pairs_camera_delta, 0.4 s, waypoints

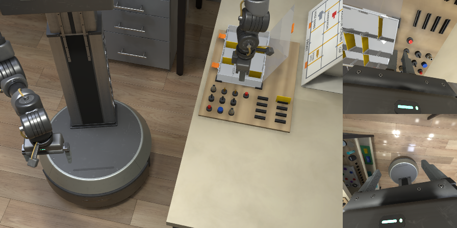R -382 146 1600, -1 57 82, -100 6 -5, 110. L 265 -142 1888, 3 58 81, -22 80 -56, 15. Base. Camera 1554, 1 -57 -82

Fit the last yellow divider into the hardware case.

R: position x=+0 y=+0 z=+0 | L: position x=+51 y=+69 z=-47 rotation rx=+0.5 ry=-0.5 rz=+0.4 | base forward=+0 left=+0 turn_left=+0.0
